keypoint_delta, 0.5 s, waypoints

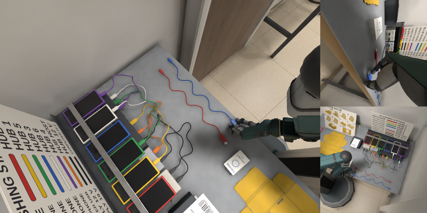R 278 707 151, -36 72 60, -86 0 -51, 13, tips 14 27 124, 15 67 125, 6 43 74. Base. Camera 719, -5 95 31, 100 5 0

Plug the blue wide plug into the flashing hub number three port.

R500502500488500493511500506t501509500i501492501m500500499 B500500500
